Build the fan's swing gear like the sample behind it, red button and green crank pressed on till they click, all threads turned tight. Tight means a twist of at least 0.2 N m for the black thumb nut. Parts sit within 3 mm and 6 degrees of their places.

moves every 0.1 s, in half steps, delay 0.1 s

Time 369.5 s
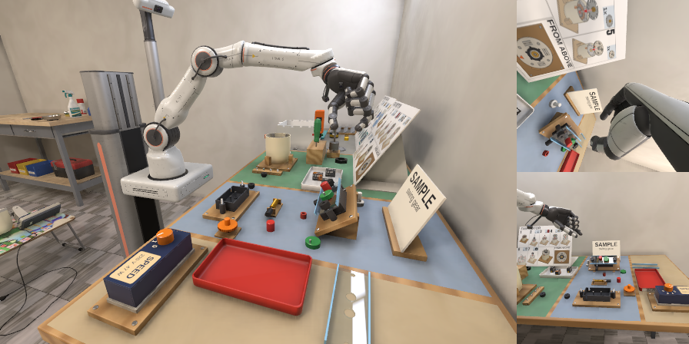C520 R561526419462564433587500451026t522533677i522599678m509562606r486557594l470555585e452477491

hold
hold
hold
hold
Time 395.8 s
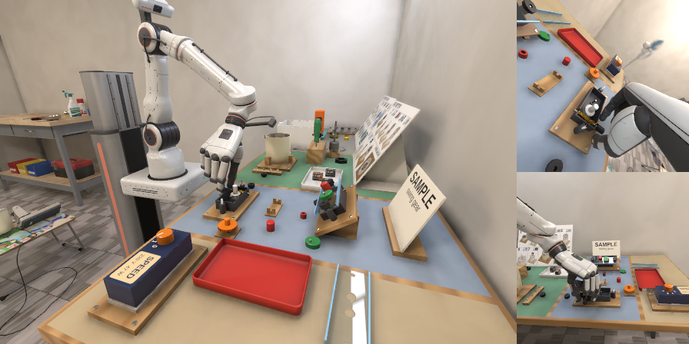C520 R470572423487599505463500407021t521536677i523596678m508562605r486557594l470556584e406457494

R498470496501498502500t501499500i500501500
R501472493502492504500i500501500
R508478480503480510500t500499500
R513486463504466518500
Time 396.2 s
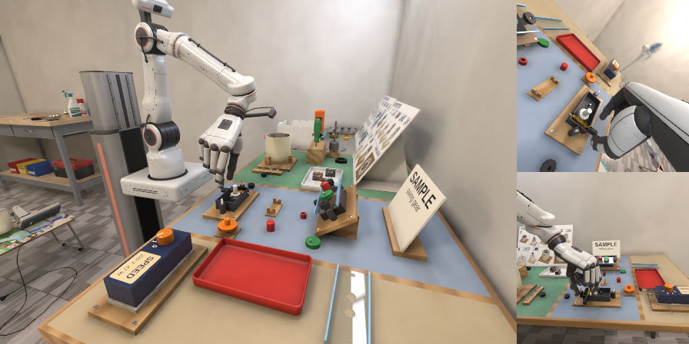C520 R470565422486599505466500406024t522535677i523598678m508562605r486557594l470556584e403456495

R515494453504456522500
R516496452503452523500
R515494453500452522500
R515496453498452523500
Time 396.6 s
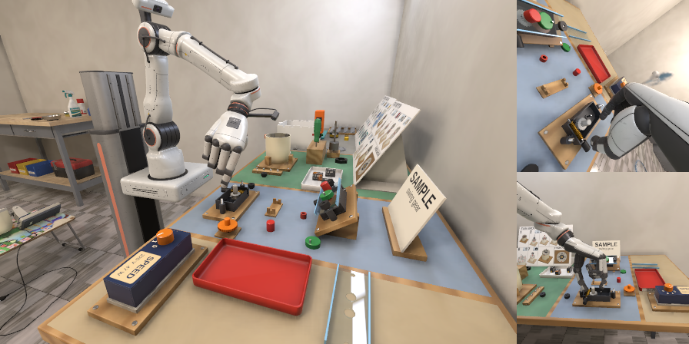C520 R473563413470595502496500400025t521534677i523599678m508562605r486557594l470556584e408457492

R516496454495450522500
R514496455493452521500i499500500
R512496456490452521500
R512496456487450520500
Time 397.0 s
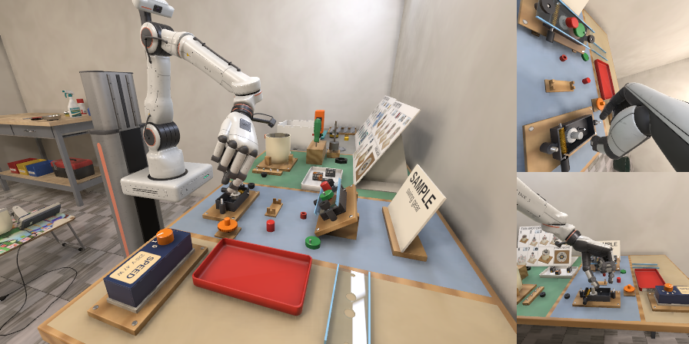C520 R475562401455588486531501405025t521534677i523599678m508562605r486557594l470556584e411458490

R510498457485450519500
R510498457484450517500
R508498458483450515500
R507496459482452513500
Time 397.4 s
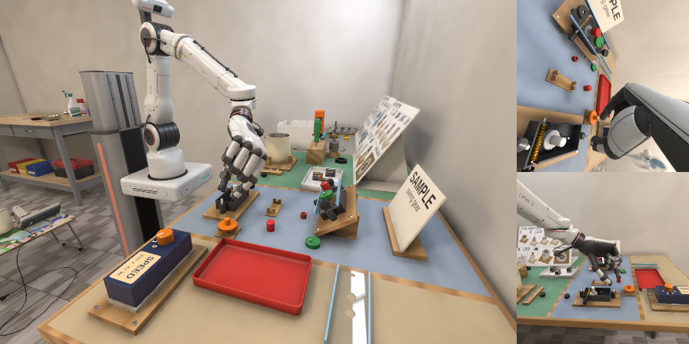C520 R478561390451578461563501423025t521534677i523599678m508562605r486557594l470556584e410457490

R505498464483458511500
R503500474487466509500
R501500484491478504500
R501498493494486501500
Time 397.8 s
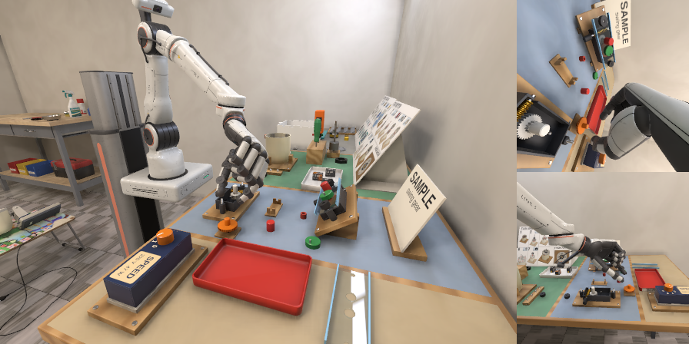C520 R479560381459567438584501445025t521534677i523599678m508562605r486557594l470556584e407457490

R500500496
R499498498500496500500
R499498498500498500500
R498498501
